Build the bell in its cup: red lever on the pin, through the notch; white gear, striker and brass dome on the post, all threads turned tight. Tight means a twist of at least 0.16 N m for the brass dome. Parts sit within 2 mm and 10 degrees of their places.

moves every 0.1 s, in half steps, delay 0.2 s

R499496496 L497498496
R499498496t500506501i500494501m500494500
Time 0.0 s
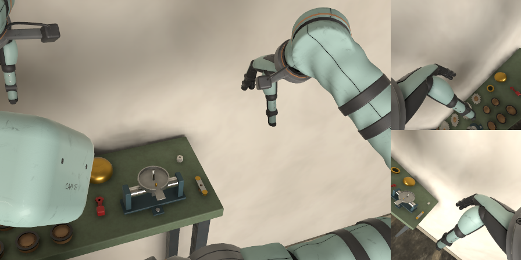C543 R539624404500600500466500594080t513490603i518589604m503590605e591616336 L440609391500600500534500406081t513510603i518411604m503410605e386562326

R500502498t500511501i500489501m500488500
Rt500511501i500488501m500488500 L499496496
Rt500512500i500489500m500488500
Rt500511500i500489500m500488500
Rt500512500i500489500m500488500
Rt500513500i500489500m500488500
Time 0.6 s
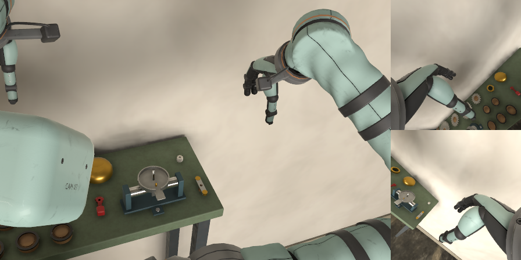C543 R539625404500600500466500594059t513503605i518574606m503575605e591617336 L440609391500600500534500406081t513510603i518411604m503410605e386562326

Rt500511500i500490500m500489500
R497496496t500503500i500497500m500498500
R497494494t500499500i500498500m500499500
Rt500503500i500498500m500498500
Rt501509498i500492498m500495499
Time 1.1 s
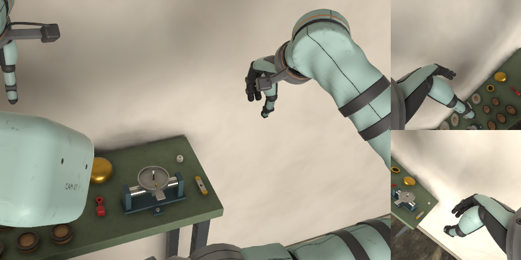C543 R539625404500600500466500594032t513517605i518561606m503561605e591617336 L440609391500600500534500406081t513510603i518411604m503410605e386562326

R497496496t500501500i500498500m500499500
Rt500503500i500497500m500499500
Rt499499501i500502501
R500498498i500501500
R500506500500496500500
R500520502496492503500e501526506
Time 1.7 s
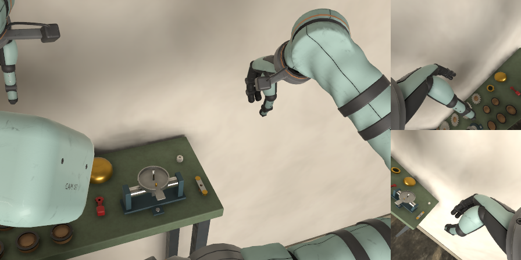C543 R539625404500600500466500594025t513521605i518557605m503559605e591617336 L440609391500600500534500406081t513510603i518411604m503410605e386562326

R497536505495486505500e498538512
R489552510495480505500e495550517 Le502502502
R476564514495472505500e490562526
R458572517493464507500e483570535
R434578516493456509500e471574549
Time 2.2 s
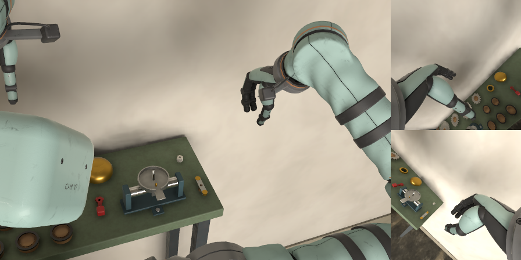C543 R537635406497600495454503589025t512520605i518558605m503559605e590628340 L440609391500600500534500406081t513510603i518411604m503410605e386562326

R409578512496448511500e460576559
R384576506499442508500e448572569
R364566497503436508500e435562577
R352554486505432507500e425552580
R350544474509430505500e419538579
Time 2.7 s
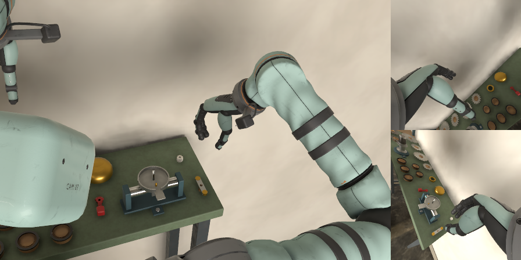C543 R513657410494599488418502557025t512520605i518558605m503559605e578646357 L440609391500600500534500406081t513510603i518411604m503410605e386561326

R357532465510432502500e416524574
R372524459512438502500e421512563
R392518456512446500500e429502553
R417512460512456500500e440498542
R443506468510466500500e456496529
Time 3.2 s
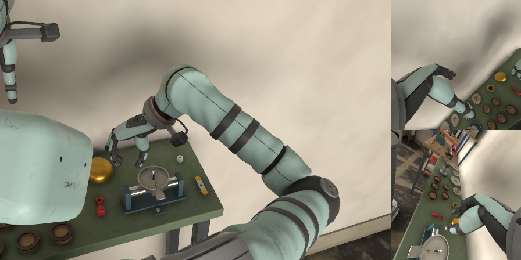C543 R476668402499600494400498498025t512520605i518558605m503559605e557651376 L440609391500600500534500406081t513510603i518411604m503410605e386561326

R466502479506480499500e470496517
R484500488502492500500e485500508
hold
hold
hold
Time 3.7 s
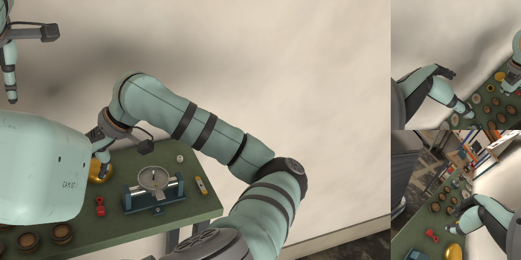C543 R464670397500600500403500476025t512520605i518558605m503559605e550650381 L440609391500600500534500406081t513510603i518411604m503410605e386562326

R500506498
R500520498
R500538498
R500556498
R500564498
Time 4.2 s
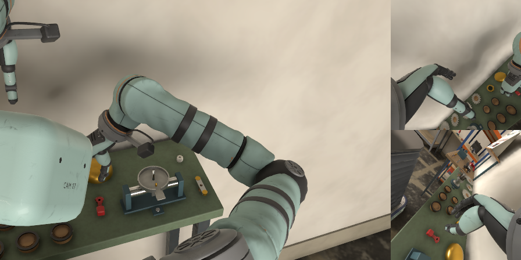C543 R465674397500600500403500476025t512520605i518558605m503559605e550653379 L440609391500600500534500406081t513510603i518411604m503410605e386561326

R500560498
R499544496
R499526496
R497512496
hold
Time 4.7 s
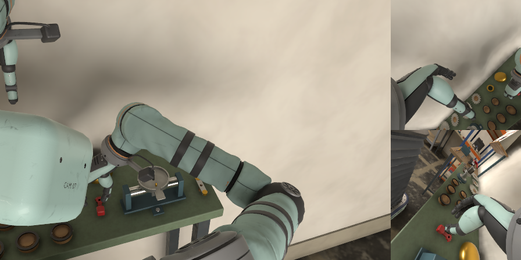C543 R465689397500600500403500476025t512520605i518558605m503559605e550661374 L440609391500600500534500406081t513510603i518411604m503410605e386561326

R500496498
hold
hold
hold
R504502501e495508495
R509510507
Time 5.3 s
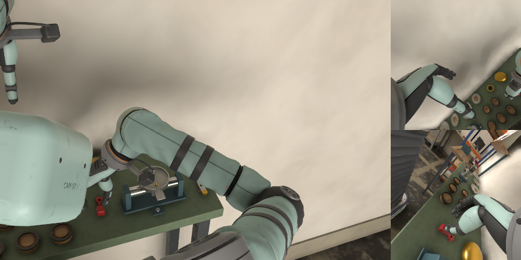C543 R465690397500600500403500476025t512520605i518558605m503559605e550662374 L440609391500600500534500406081t513510603i518411604m503410605e386561326

R509522509
R509530507t500504500i500497500m500497500
R505526503t500506500i500495500m500495500
R500518498t500506500i500495500m500495500
R499508496t500506500i500495500m500495500
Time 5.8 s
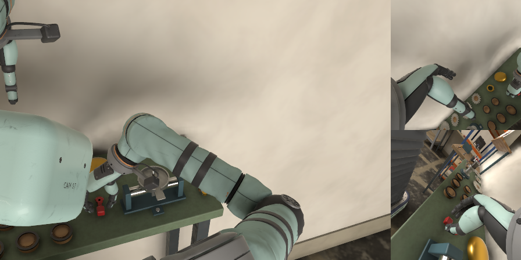C543 R467697399500600500403500476020t512523605i518556605m503556605e550665371 L440609391500600500534500406081t513510603i518411604m503410605e386561326

Rt500506500i500495500m500495500
Rt500501500i500495500m500495500
Rt501505498i500498499m500499499
Rt501511496i500495498m500498498
Rt502516494i499494497m500498498
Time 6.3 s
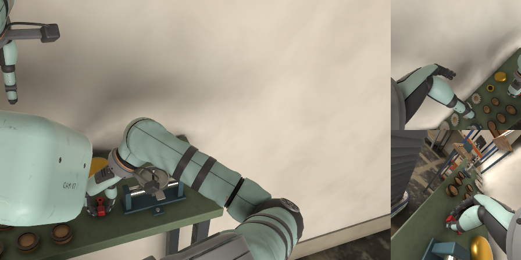C543 R467698399500600500403500476013t512526605i518551606m503551606e550666371 L440609391500600500534500406081t513510603i518411604m503410605e386561326

R498498498t501513495
Rt501512496i499492497m500495498
R500498498i500491497
hold
hold
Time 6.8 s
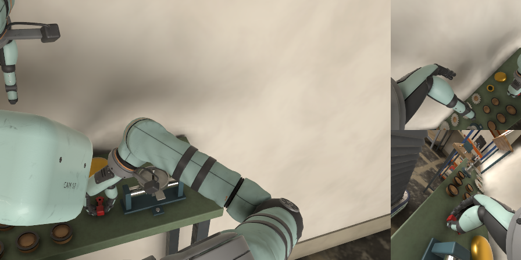C543 R467698399500600500403500476011t513529604i517552605m503552605e550666371 L440609391500600500534500406081t513510603i518411604m503410605e386561326

R500484498
R502468498500498500500
R512446498500496500500
R528428496500494500500
R548420495500492500500
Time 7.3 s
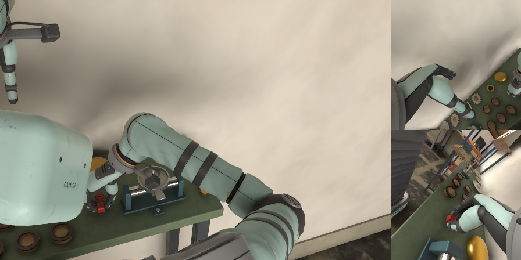C543 R468692399500600500403500475011t513528604i518552605m503552605e552662373 L440609391500600500534500406081t513510603i518411604m503410605e386561326

R570422495500490500500e550448496
R586436495500490500500
R592454494498490498500
R588476495498490498500
R574498497
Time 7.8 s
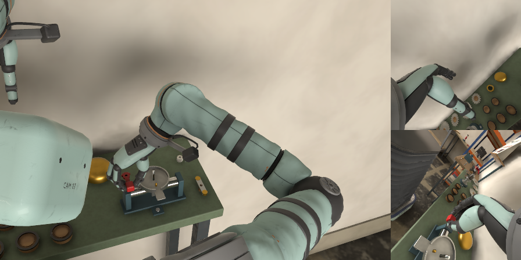C543 R488674399500600500406500467011t513528604i518552605m503552605e567648369 L440609391500600500534500406081t513510603i518411604m503410605e386561326

R542516498500496500500
R514522498t500510497i499493498m501496499
R502516498t499509498i499494498
R500508498t499508498m501497499
hold
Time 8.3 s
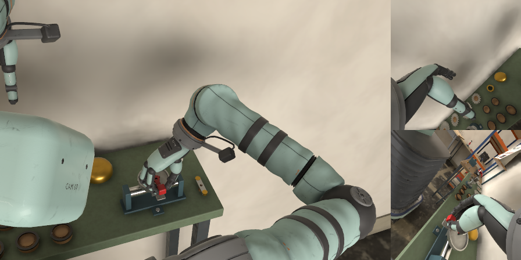C543 R498678398499600500407499463011t512528604i517552605m504552605e573647363 L440609391500600500534500406081t513510603i518411604m503410605e386562326

Rt501509498i500495499
hold
hold
hold
R497498496502510500500
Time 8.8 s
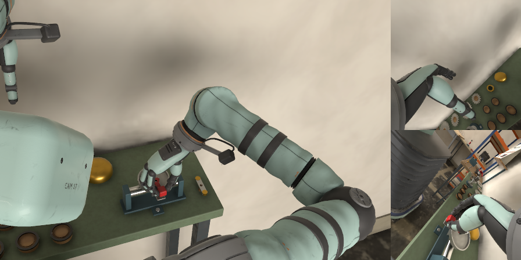C543 R499678398500600500407500463012t512528605i518552605m504553605e573647363 L440609391500600500534500406081t513510603i518411604m503410605e386561326

R497498496504516501500
R499498496502512502500
hold
R498500498
R498502498 L498498498
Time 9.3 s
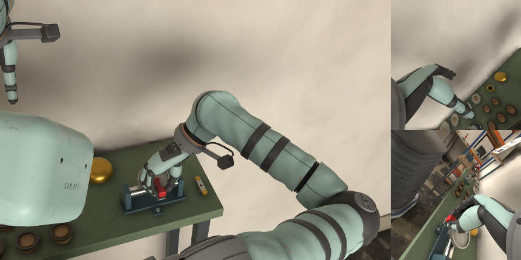C543 R499678398499600502404499471012t512528605i518552605m504553605e575647361 L440609391500600500534500406081t513510603i518411604m503410605e386561326

R498502498
R497502496
R499502496
R501500496
R502500498e496510499
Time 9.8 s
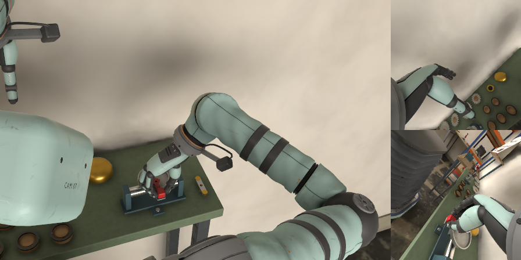C543 R498680398499600501404499471012t512528605i518552605m504553605e574648361 L440609391500600500534500406081t513510603i518411604m503410605e386562326

hold
R498498498
hold
hold
hold
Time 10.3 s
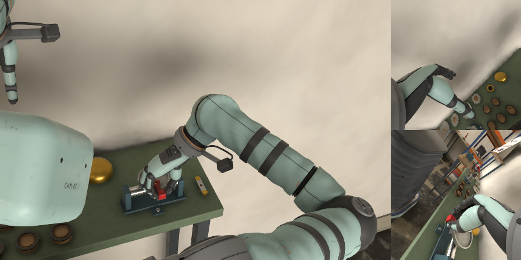C543 R498680398499600501404499471012t512528605i518552605m504553605e574649361 L440609391500600500534500406081t513510603i518411604m503410605e386561326

R499500496
R499502496t502507498i500496499m500497499
Rt501502500i500499500m500499500
Rt500499500i500501500m500501500
Rt500499500i500501500m500502500
Rt500498500i500502500m500502500
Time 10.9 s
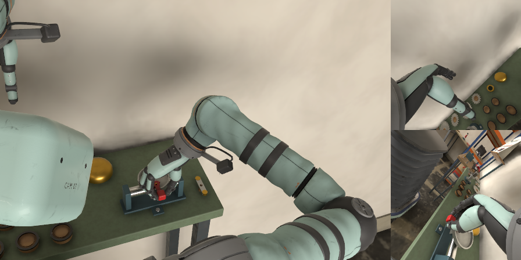C543 R498681398499600501404499471013t512527605i518553606m504553606e574650360 L440609391500600500534500406081t513510603i518411604m503410605e386561326

Rt500498500i500503500m500503500
R498496498t500494500i500505500m500504500
Rt500495500i500503500m500502500
Rt500497500
hold
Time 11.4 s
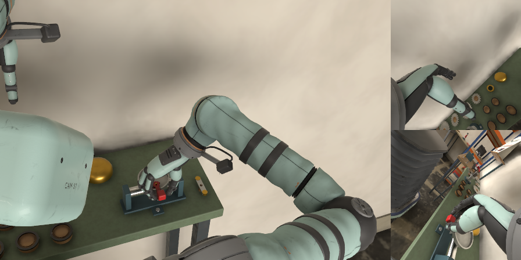C543 R498681398499600501404499471023t512522605i518557606m504558606e574650360 L440609391500600500534500406081t513510603i518411604m503410605e386561326

R500494498
R500486498
R500474500502502500500i500501500m500501500
R502460512502506500500
R507454529500514498500
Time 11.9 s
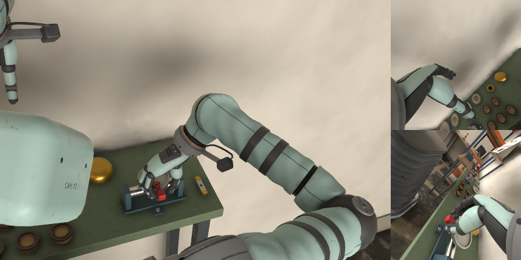C543 R498678399499600502404500472024t512521605i518557606m504557606e574648361 L440609391500600500534500406081t513510603i518411604m503410605e386561326

R511468561498522498500
R517490586498530500500
R519508596500536500500
R521522596500538500500
R520534592502538500500
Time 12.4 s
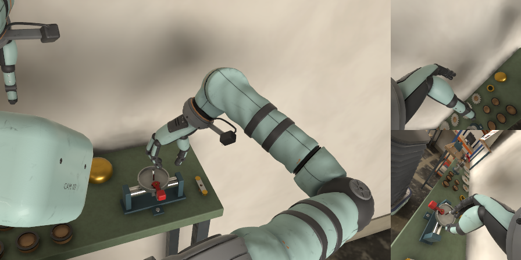C543 R502673417500600500400500494024t512521605i518558606m504558606e571644367 L440609391500600500534500406081t513510603i518411604m503410605e386561326

R517544586502536498500
R515550573502530498500
R510552555502524500500
R507544531502516500500
R502530510
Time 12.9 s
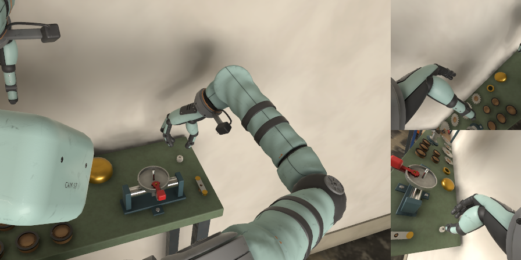C543 R507686439500600499403500524024t512521605i518558606m504558606e563650372 L440609391500600500534500406081t513510603i518411604m503410605e386561326

R500514500
hold
hold
hold
hold
R497504496
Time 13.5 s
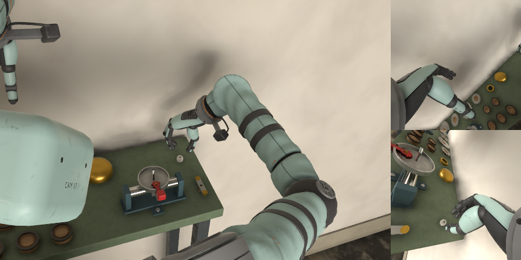C543 R508691441500600500404500527024t512521605i518558606m504558606e562653372 L440609391500600500534500406081t513510603i518411604m503410605e386561326

R497512496
R499522496
R499528496t501506500i500496500m500496500
R497524496t501508500i500494500m500494500
R498516498i500494500
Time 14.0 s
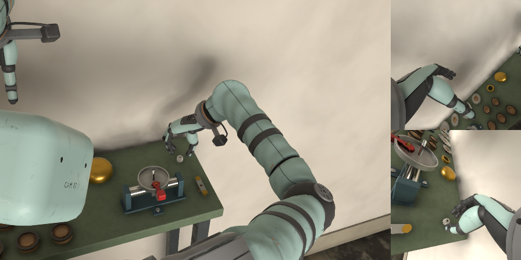C543 R507696440500600500404500527023t512522605i518558606m504558606e561655371 L440609391500600500534500406081t513510603i518411604m503410605e386561326

R500508498t500507499i500494499m500494499
Rt500507499i500494499m500494499
R499496496t500503500i500497500m500495500
Rt500501499i500499500m500498500
R499494496t501506498i499497499m500500499
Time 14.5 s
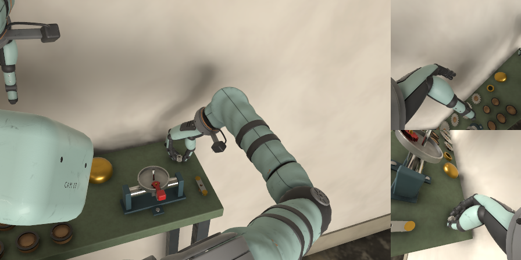C543 R507699441500600500404500527008t513529605i518551606m504550605e560656370 L440609391500600500534500406081t513510603i518411604m503410605e386561326

R497486496t501510497i499495498m500499499
R495474491500498500500t501511497i499494498m500498499e500498502
R488460474500490500500t501511497i500493498m500497499
R481448456500482500500
R475436441500476500500t501510496i500492497m500496498
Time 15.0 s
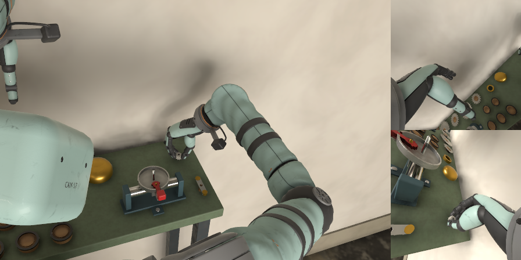C543 R506694438500600500403500524007t513531605i518551606m504550605e562655370 L440609391500600500534500406081t513510603i518411604m503410605e386562326

R471432430500470500500t501511496
R468432426500466500500
R466436424498466500500
R467446428498470500500
R472460437498476500500
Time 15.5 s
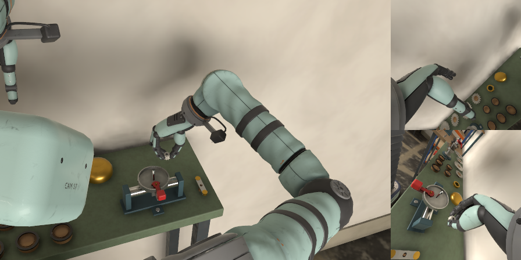C543 R498677420500600501400500496006t513531604i518550605m504550605e567647369 L440609391500600500534500406081t513510603i518411604m503410605e386561326

R481480454498484500500
R488496472498492500500
R494504485
R497504492
hold
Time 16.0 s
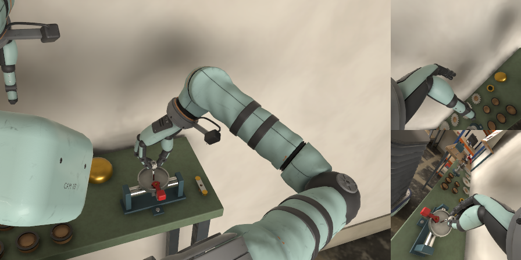C543 R494673410500600500401500484006t513531604i518550605m504550605e568645369 L440609391500600500534500406081t513510603i518411604m503410605e386562326

hold
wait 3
R500498498500502502500
R503500495499508504500
R503502495497508505500
R501506496
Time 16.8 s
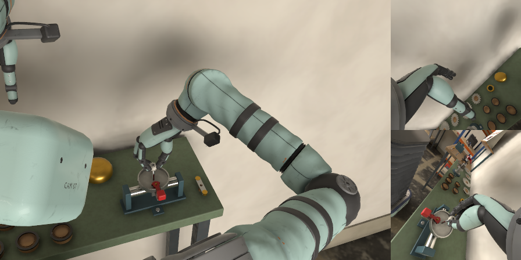C543 R494674410499600500401499485006t513531604i518550605m504550605e569646368 L440609391500600500534500406081t513510603i518411604m503410605e386562326

R499508496500502500500
R498506498
R498506498
R500506498
R500506498
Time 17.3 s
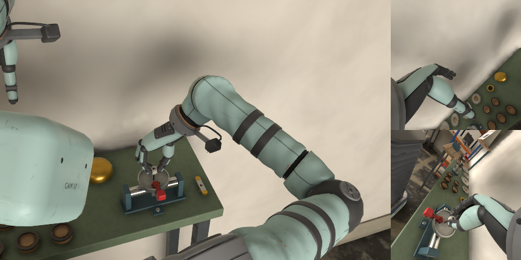C543 R494676410498600498401498488006t513531604i518550605m504550605e570648367 L440609391500600500534500406081t513510603i518411604m503410605e386562326

R499506496
R499506496
R498506498
R498506498
R499506496
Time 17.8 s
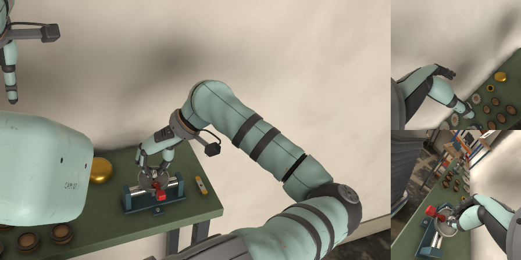C543 R494679410498600498401498488006t513531604i518550605m504550605e569649366 L440609391500600500534500406081t513510603i518411604m503410605e386562326

R499506496
R498506498
R500504498
R499500496
hold
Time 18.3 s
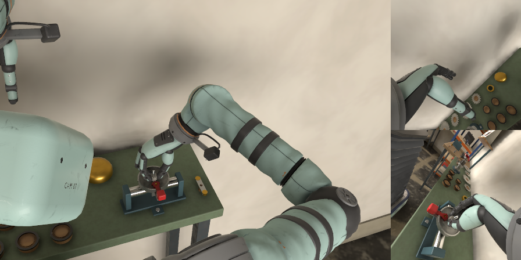C543 R494682410498600498401498488006t513531604i518550605m504550605e569651366 L440609391500600500534500406081t513510603i518411604m503410605e386562326

hold
Rt501508497i499494498m500497499
Rt500503499i500498499m500499499
Rt500499500i500501500m500501500
Rt500499500i500501500m500502500
Rt500498500i500502500m500502500
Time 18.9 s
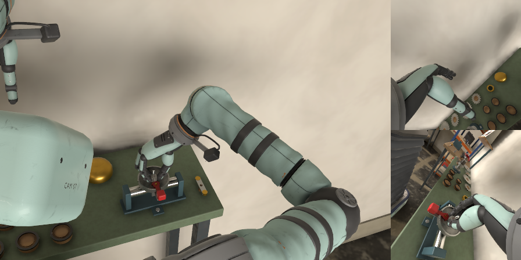C543 R494682409498600498401498488008t512530605i518551605m503550605e569651366 L440609391500600500534500406081t513510603i518411604m503410605e386562326

Rt500498500i500502500m500503500
Rt500493500i500505500m500505500
Rt500492500m500503500
Rt501492500i499502500
Ri499499500
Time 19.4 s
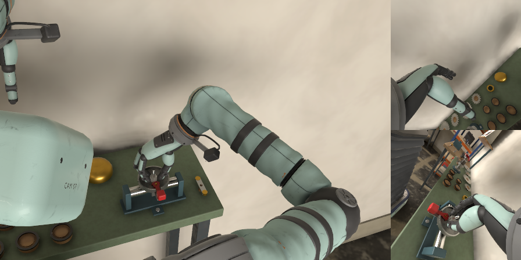C543 R494682409498600498401498488018t512525604i518556605m503555605e569651366 L440609391500600500534500406081t513510603i518411604m503410605e386562326

R500494498t501495500i499500500m500502500
R500484498502500498500i500501500
R500468498501498496500t499500500
R502444500499496496500t500502500e496472517
R513428504500492498500
